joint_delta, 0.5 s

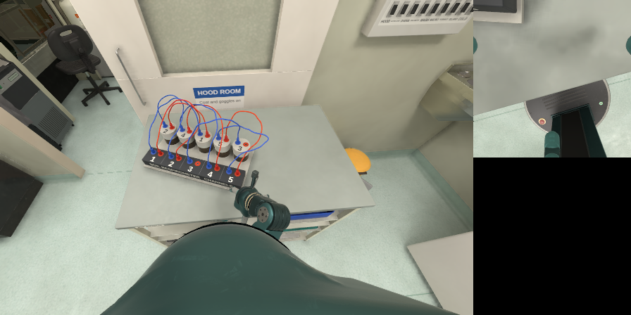R joints 40 -11 143 48 -101 121, 339 -86 917, 26 -4 -96, -76 -62 -18, 145, tips 0 -81 152, 70 40 153, -71 41 152. Torso joints 685. Base. Head -8 54. Camera 102 -10 1570, 58 -8 -81, -14 -99 0

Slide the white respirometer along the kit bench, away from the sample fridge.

R298468506365632594501t500499500i500500500m499500500 B500500500
